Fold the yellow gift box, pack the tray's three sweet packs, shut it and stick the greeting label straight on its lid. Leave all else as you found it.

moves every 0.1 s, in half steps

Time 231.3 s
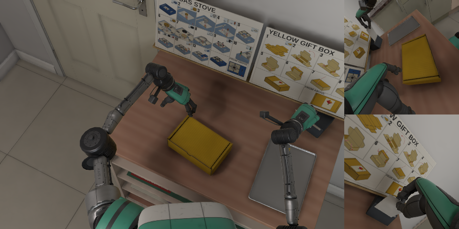C560 R613808423536586536560449562000t515540624i524551625m507551625r490542556l478542551e588805308 L496822439487599503404486523096t515512623i524394624m506394625r490460566l478461559e435776378

R397504489500496502500e492508499
R397502489500496502500e476514506
R394502491500496500500
R396502491500496500500
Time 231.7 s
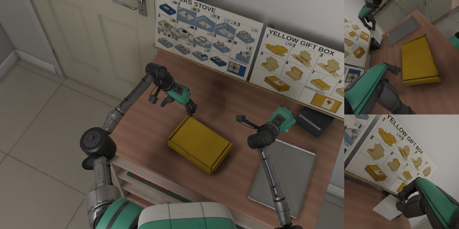C560 R592808420534587537559450563000t515540624i524551625m507551625r490542556l478542551e585808309 L497822439487599503404486523096t515512623i524394624m506394625r490460566l478461559e435776378

R397502489500496500500
R397502489500496500500
R397500489500496500500
R397502489498496500500e459502517
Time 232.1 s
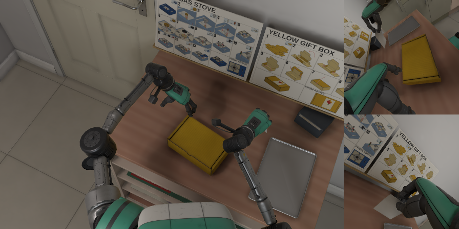C560 R571809418533586538557450565000t515540624i524551625m507551625r490542556l478542551e576811311 L497822439487599503404486523096t515512623i524394624m506394625r490460566l478461559e435776378

R397502489500496500500e463498517
R396500491500496500500e472484522
R396500491500496502500e484468529
R399500489500496502500e488454535
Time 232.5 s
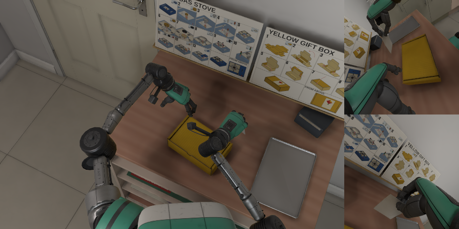C560 R549809416532586539555450566000t515540624i524551625m507551625r490542556l478542551e570807316 L496822439487599503404486523096t515512623i524394624m506394625r490460566l478461559e435776378

R399500489500496500500e483450537
R397500489498496500500e473446538
R418500490e474456530
R458498495500498502500e485476515
